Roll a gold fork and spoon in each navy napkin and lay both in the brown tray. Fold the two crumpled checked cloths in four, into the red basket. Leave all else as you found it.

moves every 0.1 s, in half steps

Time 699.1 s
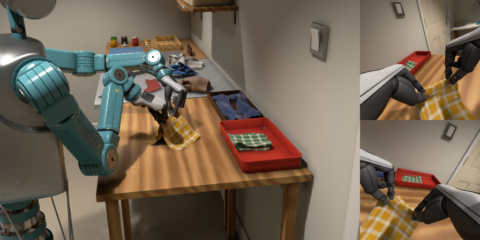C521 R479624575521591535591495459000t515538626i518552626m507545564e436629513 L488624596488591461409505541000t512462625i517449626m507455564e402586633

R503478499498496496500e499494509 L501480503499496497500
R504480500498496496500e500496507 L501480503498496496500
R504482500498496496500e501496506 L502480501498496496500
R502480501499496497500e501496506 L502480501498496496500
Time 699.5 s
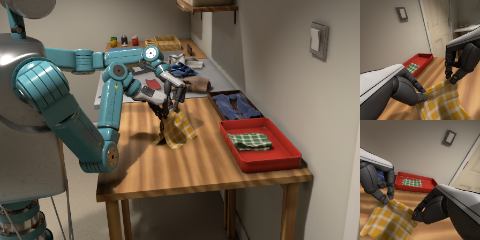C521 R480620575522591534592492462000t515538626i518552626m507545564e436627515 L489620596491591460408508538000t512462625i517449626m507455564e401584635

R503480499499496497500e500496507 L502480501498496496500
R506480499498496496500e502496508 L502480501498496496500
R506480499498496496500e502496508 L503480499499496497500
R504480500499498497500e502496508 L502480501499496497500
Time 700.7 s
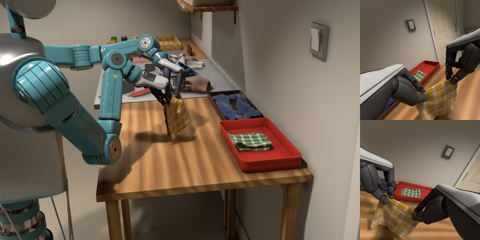C521 R483606574527590533594483469000t515538626i518552626m507545564e437624521 L491607596501590456406516530000t512462625i517449626m507455564e398581638

L502488501499498497500
R500496500
hold
hold
L500500500
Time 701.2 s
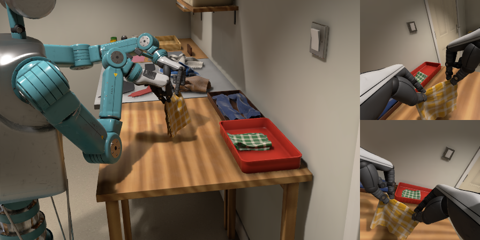C521 R484605575527590534594483470000t515538626i518552626m507545564e438623521 L491605596503590456406518530000t512462625i517449626m507455564e398580639

hold
hold
hold
R511494498499498497500e518498495 L510494499501496498500
R525488495499494497500e535496490 L518488498499494497500
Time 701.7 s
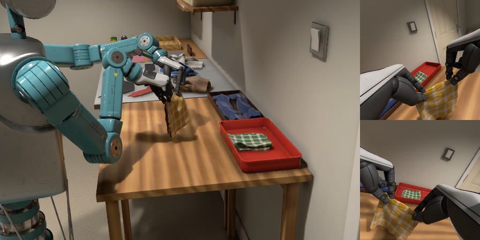C521 R484604575528590534594482471000t515538626i518552626m507545564e439623521 L491605596504590456406518529000t512462625i517449626m507455564e398580638

R532486495499492497500e543492485 L524486496499492497500
R531486496499490497500e544490483 L524486496499492497500
R529486495499492497500e544490481 L523486498500492496500
R529488495500492496500e545490479 L522488500500492496500
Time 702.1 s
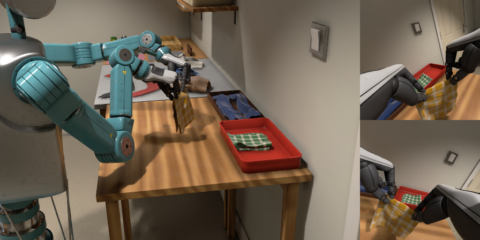C521 R491602574528590535595480477000t515538626i518552626m507545564e448621518 L497602596508590456405520523000t512462625i517449626m507455564e401578637

R529486495500492496500e546488477 L523486498499490497500
R529486495499492497500e543486478 L524488496499492497500
R530490494499492497500e532490480 L525490495500492496500
R532494492499492497500 L523494494500492496500
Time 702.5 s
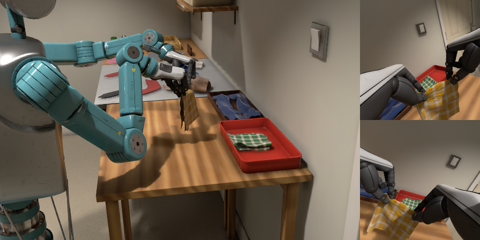C521 R497599573528589536596477483000t515538626i518552626m507545564e457618513 L502599595513589457404523517000t512462625i517449626m507455564e404577635

R532496492499492497500 L523496494499492497500
R532494492500494496500 L525494495499494497500
R532494492500494496500 L526494493500494496500
R532496492499492497500 L526494493500492496500
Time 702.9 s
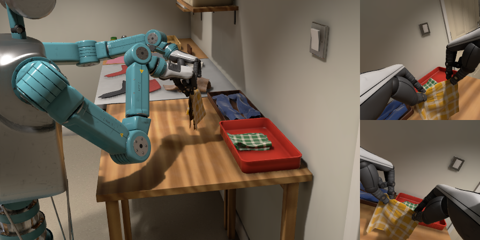C521 R504598571528588538596475488000t515538626i518552626m507545564e460618510 L508598593518589457404525512000t512462625i517449626m507455564e407576632

R532496492499492497500 L526496493499492497500
R532494492499494497500 L525496495499494497500
R532494492500494496500 L524496492499494497500
R530494494500492496500e526490471 L526494493500492496500
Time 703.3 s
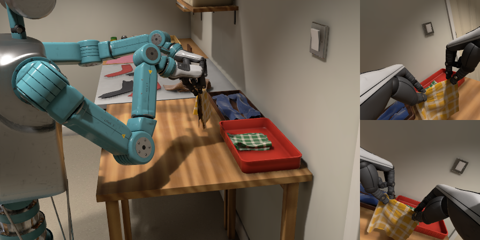C521 R510597569528588538596473492000t515538626i518552626m507545564e463617506 L512597592521588458404527508000t512462625i517449626m507455564e410575628

R532496492499494497500e536484463 L526494493500492496500
R532496492499494497500e535482465 L523494494499494497500
R519498496e520490477 L514498497
hold
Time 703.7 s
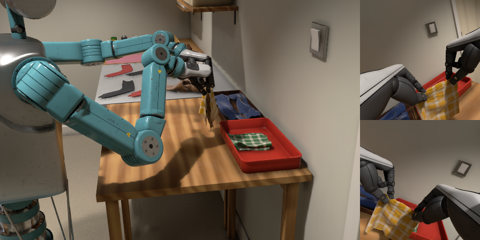C521 R517596568528587540596471497000t515538626i518552626m507545564e469614500 L518596591525588459404529503000t512463625i517449626m507455564e413574625

hold
R498500499
hold
hold
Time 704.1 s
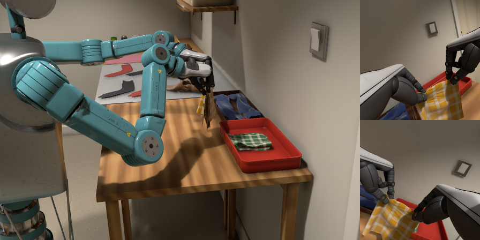C521 R517596568528587540596471497000t515538626i518552626m507545564e469614500 L518596591525588459404529503000t512463625i517449626m507455564e413574625

R500500500
hold
hold
R499500502500498500500 L499500502500498500500 B501501499
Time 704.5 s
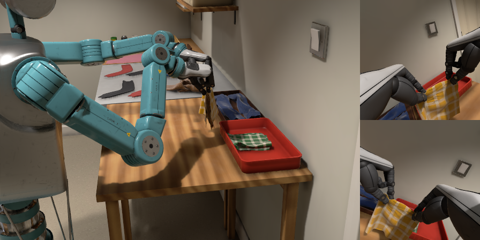C521 R517596568528587540596471497000t515538626i518552626m507545564e469614500 L518596591525588459404529503000t512463625i517449626m507455564e413574625

R495500504 L495500504 B501501497
R494500506500498500500 L493500507500498500500 B502502495
R493500507500498500500 L490500508500496500500 B503503493
R492500509500496500500 L489500510 B504503491
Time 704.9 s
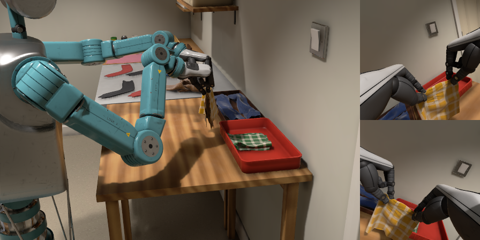C521 R517596568528587540596471497000t515538626i518552626m507545564e469614500 L518596591525588459404529502000t512463625i517449626m507455564e413574628

R491500511500496500500 L485500512500496500500 B504503490
R488500512500494500500 L484500511500494500500 B504504488
R486500515500494500500 L483500513500494500500e481496524 B505505487
R485500517500494500500 L481500517500494500500 B506506486
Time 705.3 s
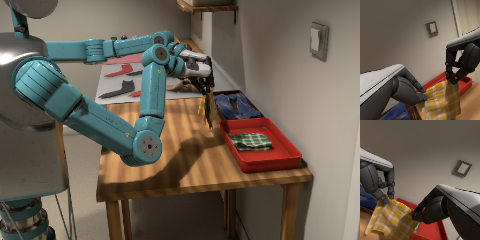C521 R517596568528587540596470498000t515538626i518552626m507545564e468614500 L518596591526588459404529502000t512463625i517449626m507455564e414574633

R486500517500494500500 L478500518500494500500 B507506484
R483500518500492500500 L476500518500494500500 B507506482
R481500517500492500500 L474500518500494500500 B508507482
R481500519500492500500 L474500520499492502500 B508507481
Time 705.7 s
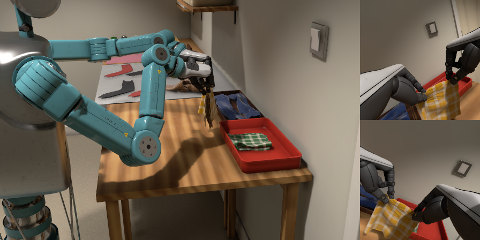C521 R517596568528587540595470497000t515538626i518552626m507545564e468615501 L518596591526588459404529503000t512463625i517449626m507455564e417574640

R479500523500492500500 L472500524499492502500 B508507480
R479500521500490500500 L472500522500492500500 B509508479
R477500520500490500500 L470500521500490500500 B509508478
R478500525500490500500 L469502525500490500500 B509508477
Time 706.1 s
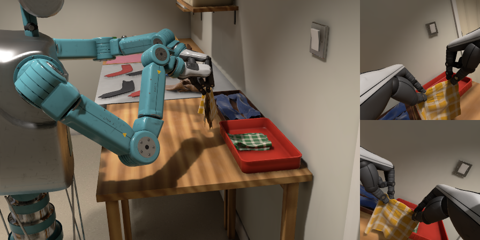C521 R517596568528587540595470498000t515538626i518552626m507545564e467615501 L518596591525587459404529502000t512463625i517449626m507455564e421575648

R476500525500490500500 L468500523500490500500 B510509477
R478500523500490500500 L467498523500490500500e471496529 B510509477
R478500524500490500500e500498506 L467500526500492500500 B510509477
R477498523500490500500e500498506 L468500524502492501500 B510509476
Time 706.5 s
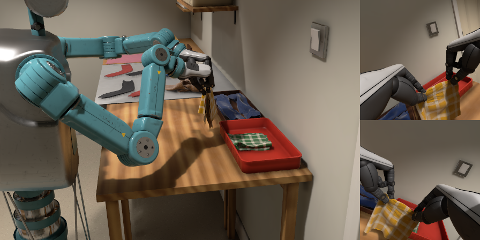C521 R517596568528587540595470498000t515538626i518552626m507545564e466615502 L518596591526587459404529502000t512463625i517449626m507455564e425575656

R475498523500490500500e497498509 L469500523499490502500 B509508476
R477500524502490501500e496502511 L469500524499490502500 B509508477
R477500522502490501500e497502510 L468500524500490500500 B510508477
R477502523499490502500e495500509 L468502524500490500500 B510509477
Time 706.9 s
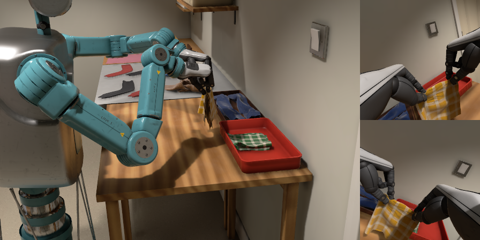C521 R517596568528587541595470498000t515538626i518552626m507545564e466616502 L518596591525587459404529502000t512463625i517449626m507455564e431576662

R479502523499492502500e495500511 L471500523500492500500 B509508478
R478500521500492500500 L470498521500492500500 B508508479
R479500520500492500500 L471500520502492500500 B508507480
R481500521500492500500 L474500519500492500500 B508507481
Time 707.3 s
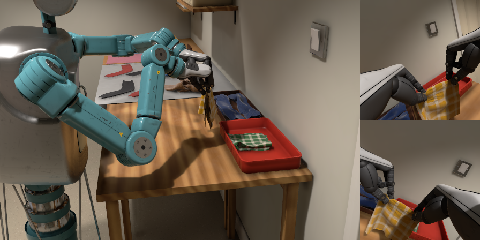C521 R517596568528587540596471497000t515538626i518552626m507545564e465616503 L517596591526588459404529502000t512463625i517449626m507455564e436576667

R482500519500492500500 L476502520500492500500 B508507482
R483498517500492500500 L476500518500494500500 B507507483
R485498516500492500500 L479500517500494502500 B506506484
R486500514500494500500 L480500515500494502500 B506505485
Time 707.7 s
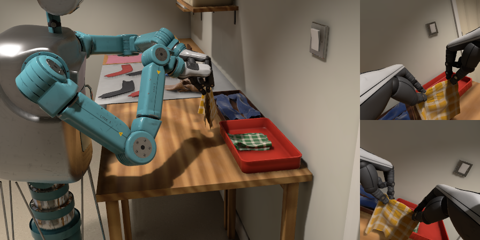C521 R517596568528587540596471498000t515538626i518552626m507545564e464616503 L517596591525587459404529502000t512463625i517449626m507455564e441577671

R486502512500494500500 L482500514500494500500 B506505487
R488500513 L484500512 B505504488
R491500511500496500500 L487500511500496500500 B504504490
R491500507500496500500 L487500507502496500500 B503503492
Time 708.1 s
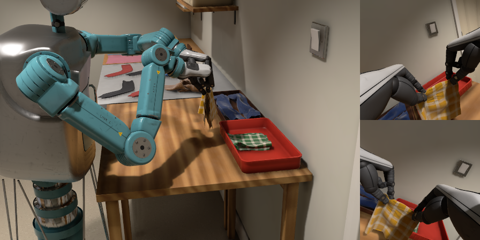C521 R517596568528587540596471498000t515538626i518552626m507545564e464616504 L518596591525587459404529503000t512463625i517449626m507455564e445577673

R493500507 L491500507 B503502493
R495500506500498500500 L493500505500498500500 B502502495
R498500502 L496500504 B501502497
R498500502
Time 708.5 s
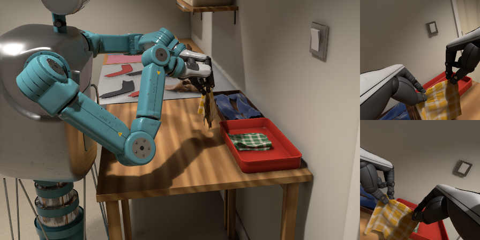C521 R517596568528587540596471498000t515538626i518552626m507545564e464616504 L518596591525588459404529503000t512463625i517449626m507455564e446577674

hold
hold
hold
hold
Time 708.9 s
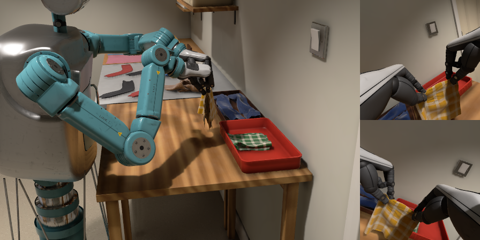C521 R517596568528587540596471498000t515538626i518552626m507545564e464616504 L517596591525588459404529503000t512463625i517449626m507455564e446577674

hold
hold
R513500491500500498500e510492481 L513500491500500498500
R526500482500500496500e519486459 L526500482500500496500
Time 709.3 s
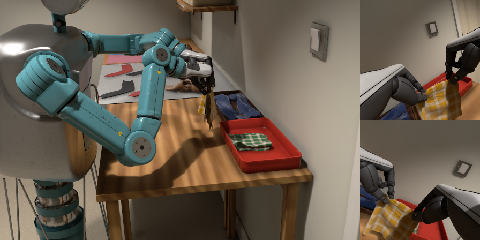C521 R518596567529587540595470498000t515538626i518552626m507545564e465616502 L519596590526587459405530503000t512463625i517449626m507455564e447577674

R532500477500500494500e522480452 L530500476500500494500
R532500479500500494500e520480451 L530498478499500494500
R530496480500500494500e518476453 L530498480499500494500
R530498480500500496500e516478457 L532500481500500494500
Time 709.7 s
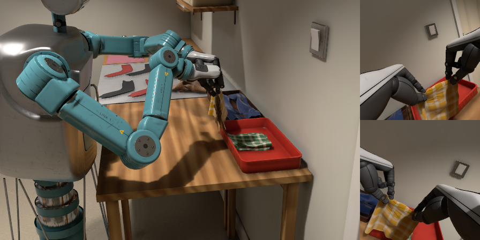C521 R525595563532586540594466498000t515538626i518552626m507545564e469612492 L526596585530586459406534503000t512463625i517449626m507455564e452578669

R532500479500500496500e509484467 L530500478500500494500
R532500479500500494500e502494476 L530498478
R530498478500500494500e495504490 L530498480498500496500
R530500478499500494500e495506494 L530498478499500494500
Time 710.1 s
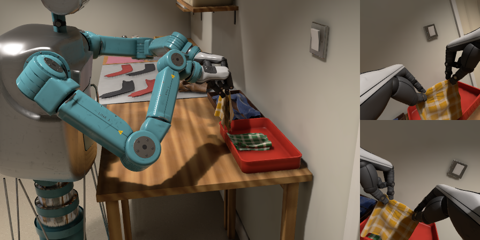C521 R532595558535585540593462497000t515538626i518552626m507545564e470610487 L533595581533585458407537503000t512463625i517449626m507455564e457579664

R530500480499500494500 L530498478500500494500
R530498478500500494500 L532498479500500494500
R530498478500500494500 L532498481499500494500
R530500478 L530500480499500494500
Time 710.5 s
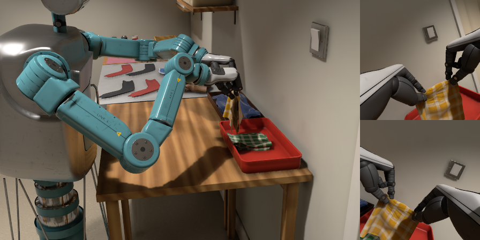C521 R539595553539583540591459498000t515538626i518552626m507545564e469610484 L540595576536583458409541503000t512463625i517449626m507455564e461580659

R532500481500500496500 L530500480500500494500
R532500481500500494500 L530502478500498494500
R530502478500502494500 L530502478
R530504478500502494500 L530504480500500496500
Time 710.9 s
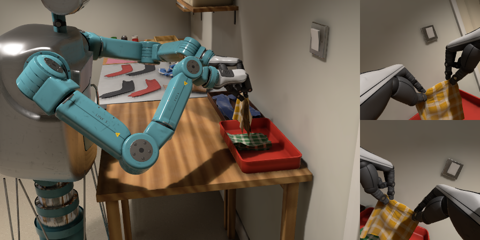C521 R545595550541582540590456497000t515538626i518552626m507545564e469609481 L545595572539582458410543502000t512463625i517449626m507455564e464582653

R530502480500500494500 L532502481500500494500
R532502481 L532502481499500494500
R532502481498500496500 L530502480499500494500
R530504480499500494500 L530504480
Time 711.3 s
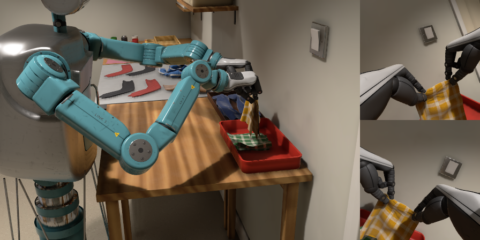C521 R553596545545580539588452498000t515538626i518552626m507545564e469608479 L553596567542580458412547502000t512463625i517449626m507455564e467583647

R530504478500500494500 L532504481500500496500e514496471
R530504478500500496500 L532502481500500494500e514494471
R532502481500500496500 L530502480500500494500
R530502480500500494500 L530502480500500494500
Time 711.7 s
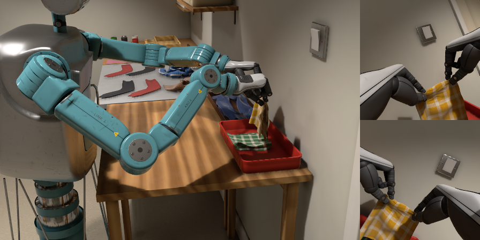C521 R559596540547579539586449498000t515538626i518552626m507545564e470607477 L560596563545579458414550503000t512463625i517449626m507455564e470582640

R530504478500500494500 L532502481
R530504478500500496500 L532504481498500496500
R529510484500500496500 L530510482499500494500
R529516488500500496500 L527518488
